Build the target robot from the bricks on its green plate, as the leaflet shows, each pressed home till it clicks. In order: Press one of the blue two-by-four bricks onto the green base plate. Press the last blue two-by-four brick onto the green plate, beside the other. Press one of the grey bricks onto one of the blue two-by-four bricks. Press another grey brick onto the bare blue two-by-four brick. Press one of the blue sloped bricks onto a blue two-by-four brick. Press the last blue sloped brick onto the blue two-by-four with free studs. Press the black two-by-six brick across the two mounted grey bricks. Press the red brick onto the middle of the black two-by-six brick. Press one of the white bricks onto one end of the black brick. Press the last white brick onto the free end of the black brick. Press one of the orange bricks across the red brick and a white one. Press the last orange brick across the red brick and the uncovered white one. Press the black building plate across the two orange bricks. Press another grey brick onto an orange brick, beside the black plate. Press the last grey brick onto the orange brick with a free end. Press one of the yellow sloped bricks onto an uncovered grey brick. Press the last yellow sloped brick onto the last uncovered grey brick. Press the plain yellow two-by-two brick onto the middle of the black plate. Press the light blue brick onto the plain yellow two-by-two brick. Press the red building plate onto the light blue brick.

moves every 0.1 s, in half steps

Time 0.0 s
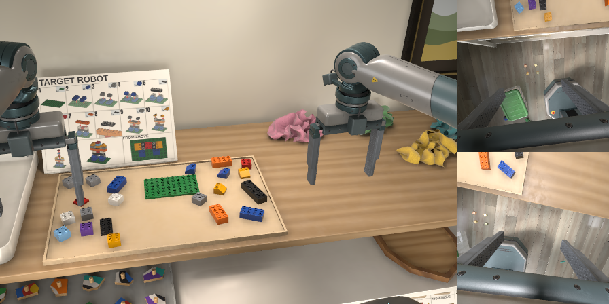C531 R565653474500600500596500526128e624600414 L419636421500600500596500526128e413593339

R501498498 L501498498
B502500499
B508499496
B516497493
B524495489
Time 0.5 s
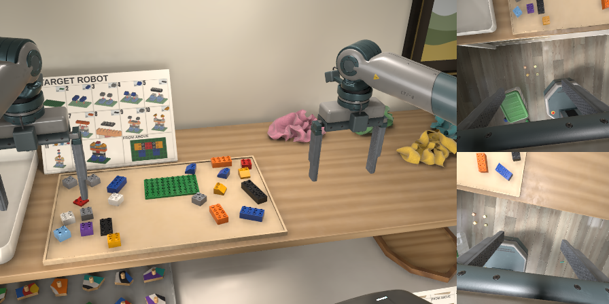C531 R567653478500600500597500525128e625600416 L420636427500600500597500525128e413593344

B531493485
B538492482
B543491480
B548490477
B553489475
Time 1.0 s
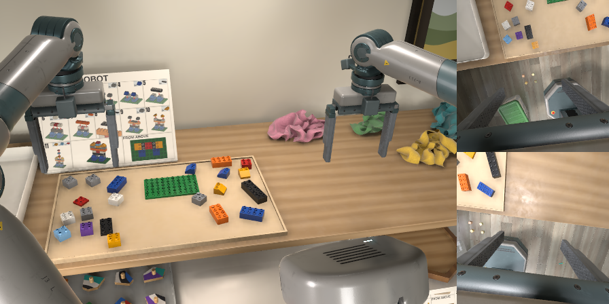C531 R579653499500600500598500518128e631600432 L429636459500600500598500518128e416593374

B556489474
B558488473
B558487472
B558487472
B557488473
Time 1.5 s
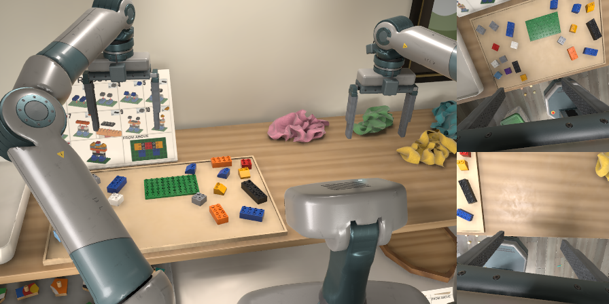C531 R598653526500600500600500508128e643600453 L445636501500600500600500508128e423593417

B554489474
B550490476
B546491478
B541492481
B534493483
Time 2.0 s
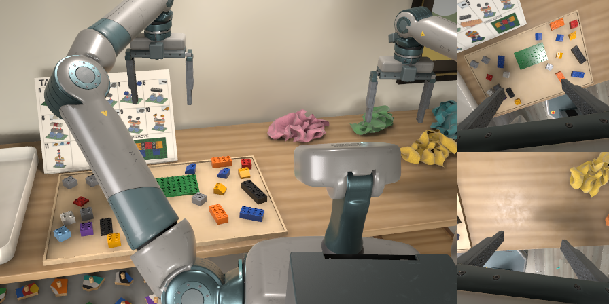C531 R614653544500600500600500500128e655600470 L459636531500600499600500500128e432593454

B527494487
B520496491
B512498495
hold
hold
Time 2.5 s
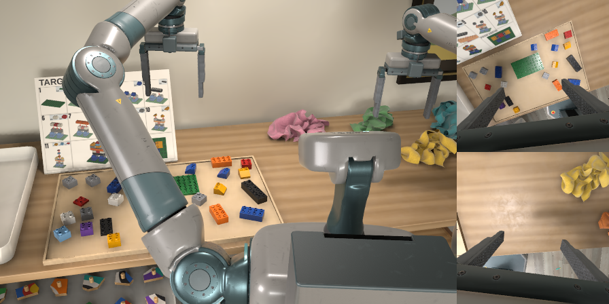C531 R621653552500600500600500497128e660600476 L466636543500600499600500497128e436593466

hold
hold
hold
L487504501500502500460
L468512499500506500460
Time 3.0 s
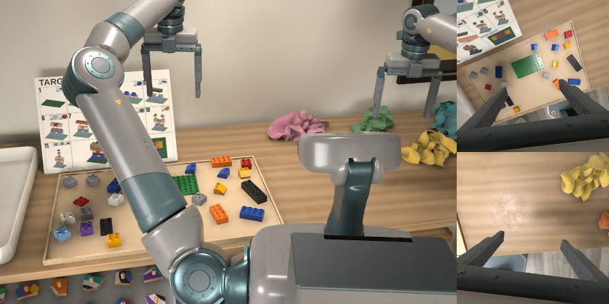C531 R621653551500600500600500497128e659600477 L465636543500600500600500497101e436593466

R500496496 L439548499500508500460
L420590502500512500460
L407622502500512500470
L402636504500514500500
L401638502502514501500
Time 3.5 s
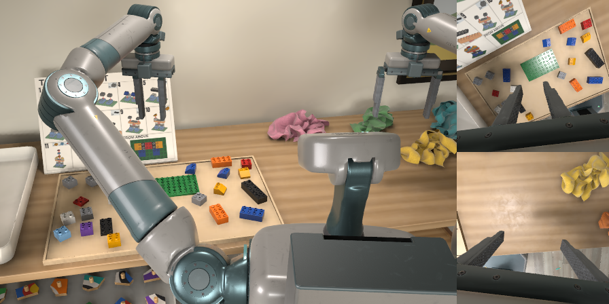C531 R621653551500600500600500497128e660600477 L450654544500600499599500490047e423604465

L401638502502514501500e419604495
L403636503502514501500e427606496
L403636503500512500500e438598492
L403638503500512500500e446598493
L407636502500512500500e452596494
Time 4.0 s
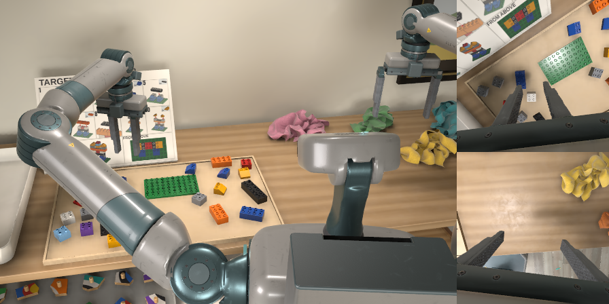C531 R621653551500600500600500497128e660600476 L427685545500600499598499479047e408624463

L425622502502512501500e463580494
L449600501502510501500
L474564499
hold
hold
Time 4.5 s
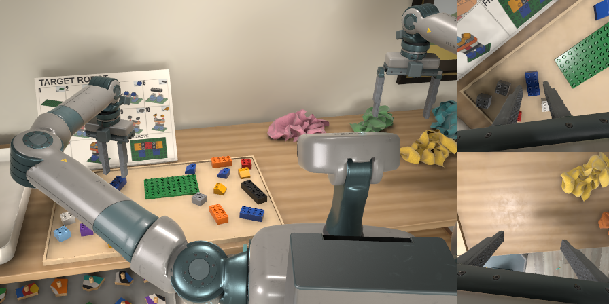C531 R621653551500600500600500497128e660600476 L419702545500600500597500474047e403636462

hold
hold
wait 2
L504494495
hold
hold
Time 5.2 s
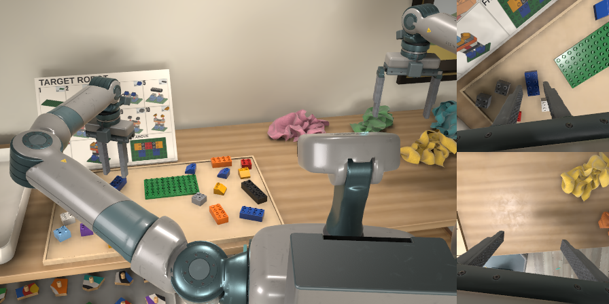C531 R621653551500600500600500497128e660600476 L419702545500600500597500474047e402636461

hold
hold
L501530498500502500500
L499558497501504503493e492538508
L497564497
L498542499502504501500
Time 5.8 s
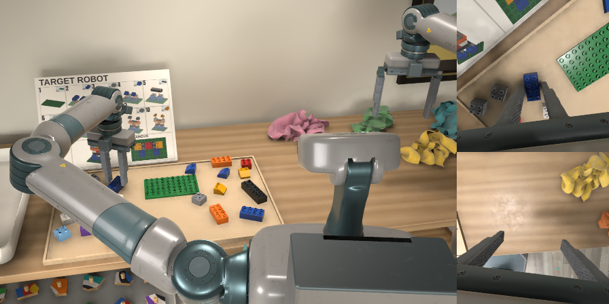C531 R621653551500600500600500497128e660600477 L419709545499600500596501472040e401640462

hold
L503504499
L503500497500500500500
L502498496500500500494
hold
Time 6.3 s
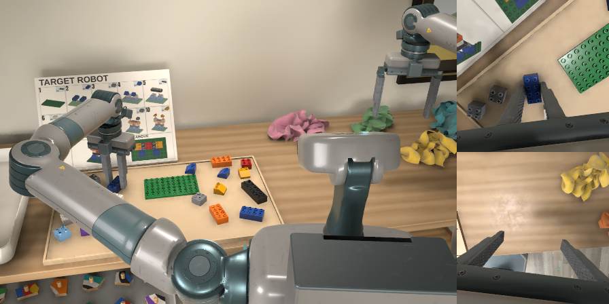C531 R621653551500600500600500497128e660600476 L418711545500600500596500472034e401641461

hold
hold
L503496499500500500466
hold
L503494499
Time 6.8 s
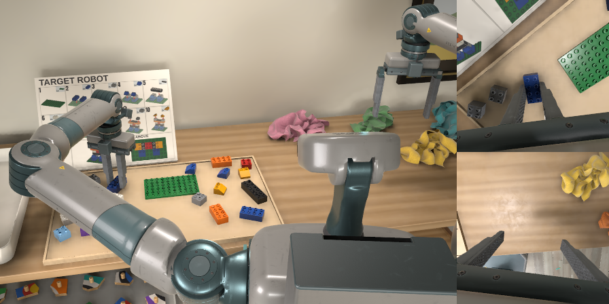C531 R621653551500600500600500497128e660600477 L419711545500600500596500472030e401641461

L501482498
L505466498500498500500
L523450497500486500500
L550444496500474500500
L583452495500464500500
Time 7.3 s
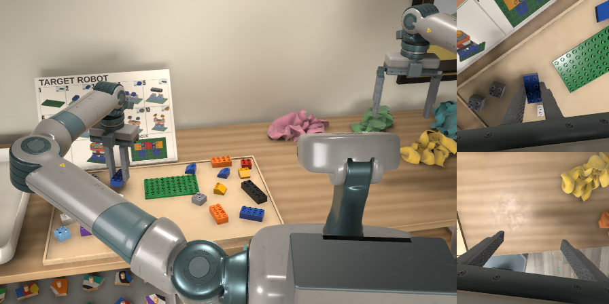C531 R621653551500600500600500497128e660600477 L423704545500600500598500480030e402639462

L608466493500458500500e527466527
L623476494498454499500
L628484493498454499500
L613502493498456499500
L590520494501460498500
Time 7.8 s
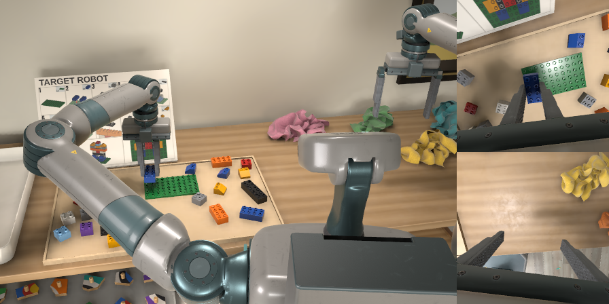C531 R621653551500600500600500497128e660600477 L444700544499600500600501508030e408633468

L557534495501472498500
L530536496e509506515
L511524496
hold
hold
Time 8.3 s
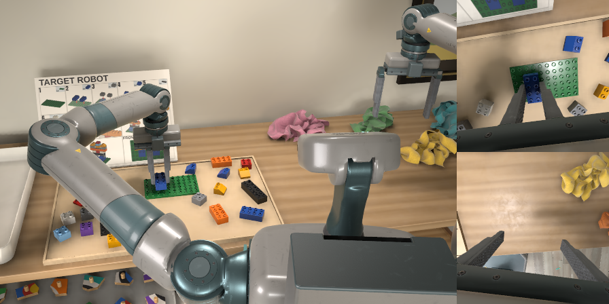C531 R621653551500600500600500497128e660600477 L452707544500600500598500521030e409633470

L501498498
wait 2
L500502500
L500508500
L499510502
L498510504
L500506504
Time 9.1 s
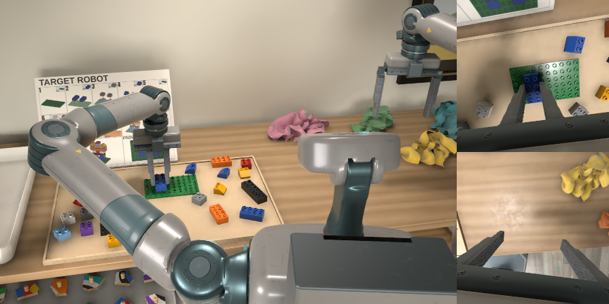C531 R621653551500600500600500497128e660600476 L451708544500600500598500520030e409634470

hold
L503500497
L504504495
L502518495
L500530496
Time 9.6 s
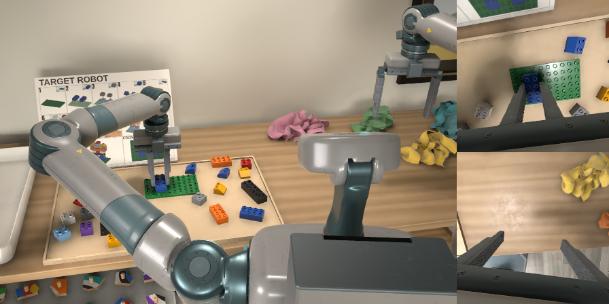C531 R621653551500600500600500497128e660600477 L451709544499600500598501520030e409634471

L500532496
L499528497
L500514496
L500504496
L500502496
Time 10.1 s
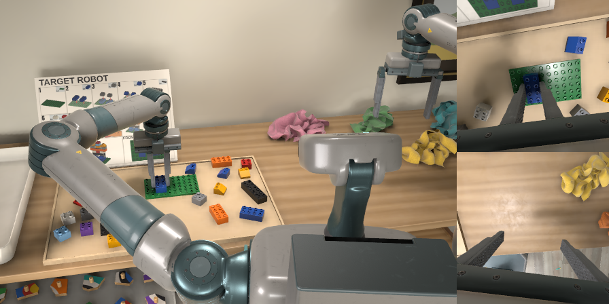C531 R621653551500600500600500497128e659600477 L451710544499600501598500520030e409635471

hold
hold
hold
hold
L502500496498500499516
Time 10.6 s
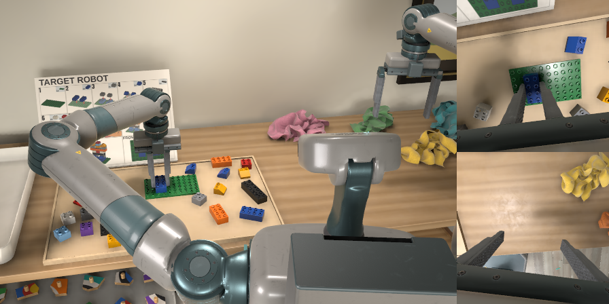C531 R621653551500600500600500497128e660600477 L451710544500600501598500520030e409635470

L502494496
L501474498
L506450496500498500500e509476500
L528438486500484500500e513466499
L556440472500468500500e518460504
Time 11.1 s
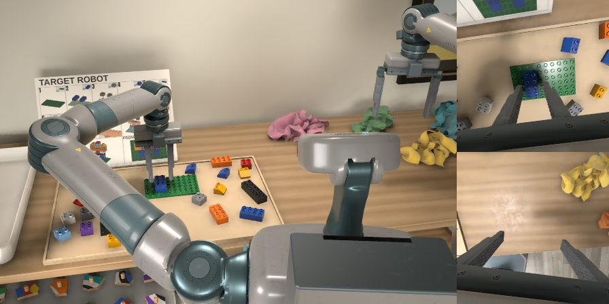C531 R621653551500600500600500497128e660600476 L453703543500600500597500524046e409632470

L591458457500452500500e526460511
L618478445500444500500e531460518
L633494437500440500500e541460527
L639500433500440500500e547460532
L642502432499438497500e556456536
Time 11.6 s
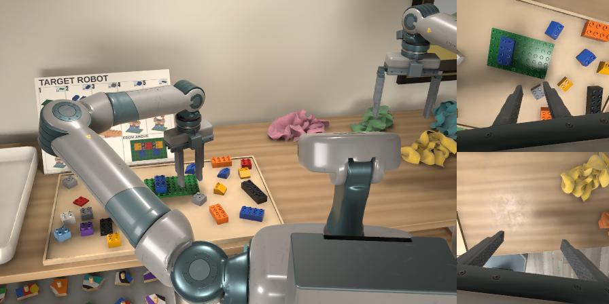C531 R621653551500600500600500497128e660600477 L477700532499600501580500560046e416624473

L642502432499438497500
L641502434499438497500
L641502434499440497500
L641502434499440497500e594446544
L637506434499440497500e602446541
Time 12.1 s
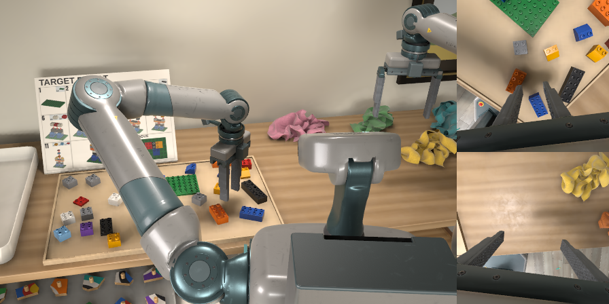C531 R621653551500600500600500497128e660600477 L503700521499600500551500586046e431613481

L611518447499448497500e590460538
L579532461499458497500
L542530479499472497500
hold
L506506496
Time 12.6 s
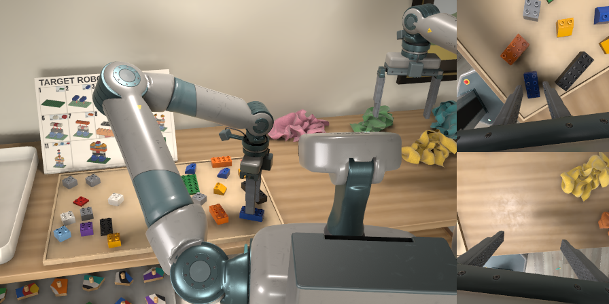C531 R621653551500600500600500497128e660600477 L519705513500600500525500597046e444608487

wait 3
L499498497
hold
L497498497
hold
hold
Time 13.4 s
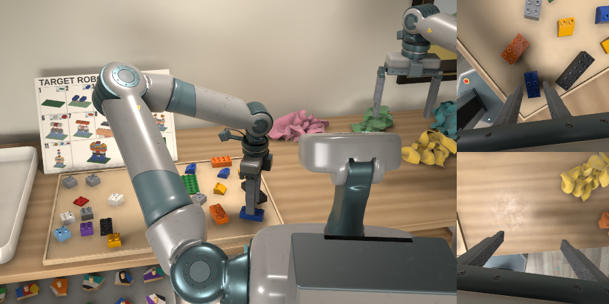C531 R621653551500600500600500497128e660600476 L519705513500600500525500597046e443608486

hold
hold
L499520497
L499536497502500501494
L499540497
L500528500502500501488
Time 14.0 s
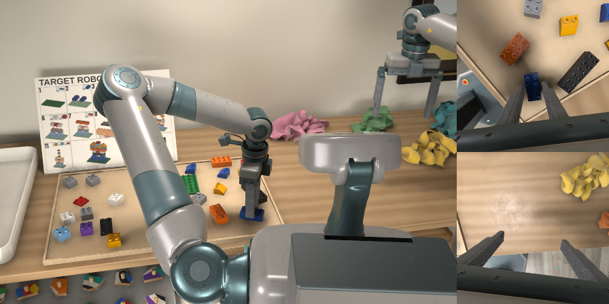C531 R621653551500600500600500497128e660600476 L519709513500600500525500597040e444610488

L498514499
L498504499500500500466
L499500497
L501496498
L501484498
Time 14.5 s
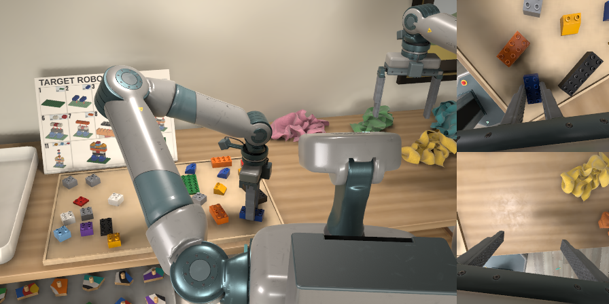C531 R621653551500600500600500497128e660600476 L518711513500600500525500597030e444611489

L497466501500502500500
L479446513500518500500
L455434528500538500500
L422442546500554500500e436518467
L397458564500562500500
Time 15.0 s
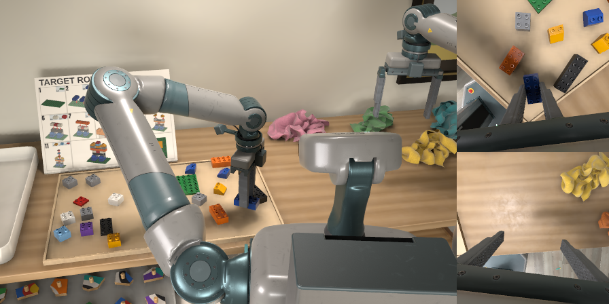C531 R621653551500600500600500497128e660600476 L513702517500600500540500591030e438610484

L382476572499566502500
L375488578499568502500
L373496579501570503500e440554482
L372498581502570501500e448550484
L373500579502570501500e458544486
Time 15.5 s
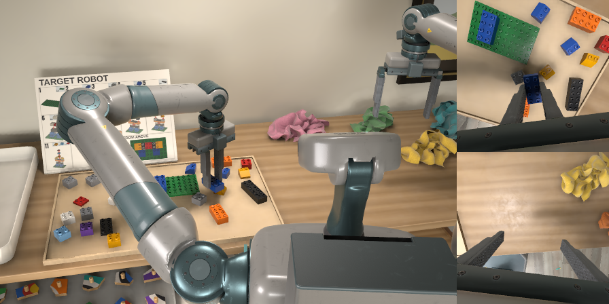C531 R621653551500600500600500497128e660600476 L488699533501600499578500562030e423621479

L375504578501570503500
L391518568501566503500
L415534554501558503500
L448542534501540503500
L475540517
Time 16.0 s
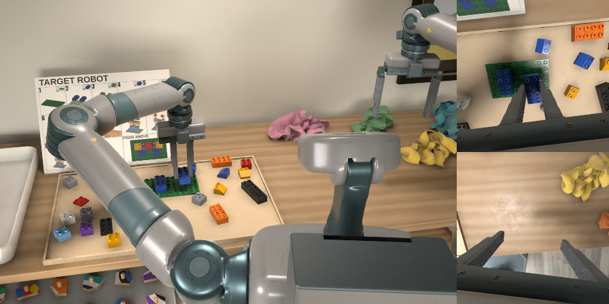C531 R621653551500600500600500497128e660600476 L468702545501600499596500526030e417630478

L493526506
L500512500502502501500
L501502498
hold
hold
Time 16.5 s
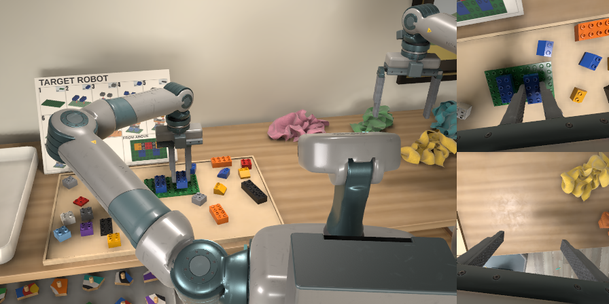C531 R621653551500600500600500497128e660600476 L466707547500600500598500520030e417632478

L502504501
L503508503
L502512505503500499500
L500510504
L500506504
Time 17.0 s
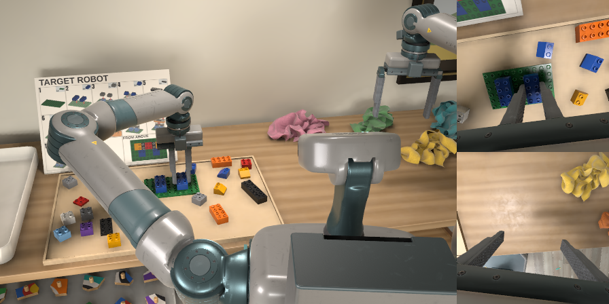C531 R621653551500600500600500497128e660600476 L467709548500600500598500520030e417633479

L503502503
L504502500
L503506497
L502518496
L500532496e503510508
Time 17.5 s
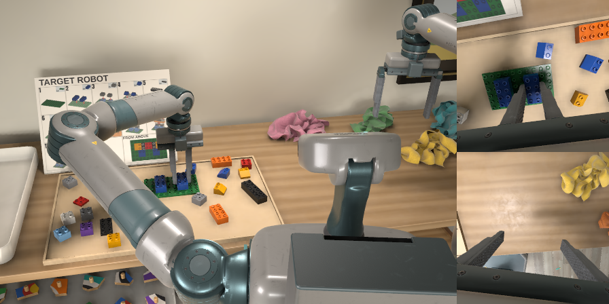C531 R621653551500600500600500497128e660600477 L467709548500600501598500520030e417633479

L500534496
L499530497
L500516496
L500506496
L500504496
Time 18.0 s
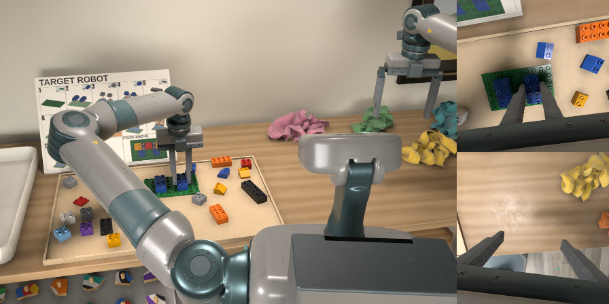C531 R621653551500600500600500497128e659600477 L467710548500600501598500520030e417633479

hold
hold
hold
hold
L500500496498500499516
L500496496
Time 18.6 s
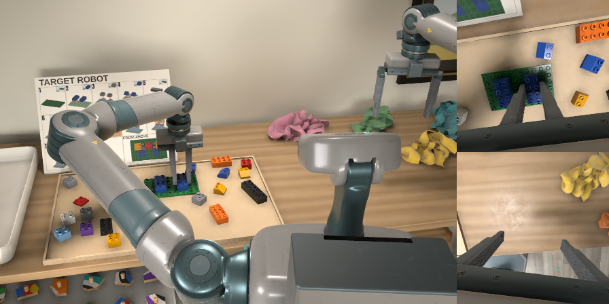C531 R621653551500600500600500497128e660600477 L467710548500600501598500520030e417633479

L499476497
L502452496500496500500
L511438485500478500500
L525442469500456500500e509464491
L541458446500438500500e506462487
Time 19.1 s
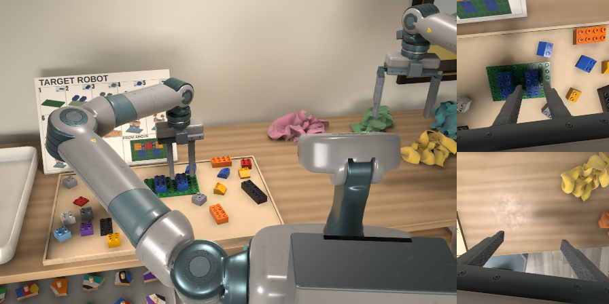C531 R621653551500600500600500497128e660600476 L468702546501600500595499530046e417629477

L556478429499426502500e505464485
L563494417500422500500e504470486
L563508417498422499500e504478491
L548524436498430499500e505486498
L529536458498442499500
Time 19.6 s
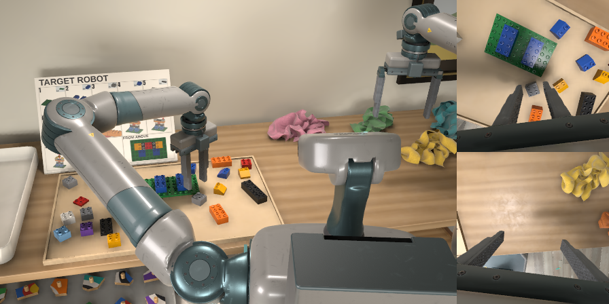C531 R621653551500600500600500497128e660600476 L479700533500600501571500570046e417623474

L515532481498464499500
hold
hold
L501500498500498500500
L499498497
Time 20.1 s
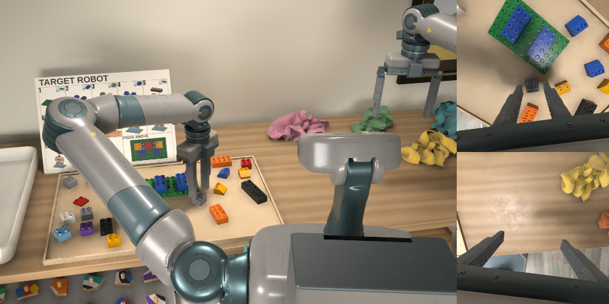C531 R621653551500600500600500497128e660600477 L481705529500600500555500584046e418623475

hold
hold
L502518496
L502536495501500498494
L501540494
L499528497501500498494
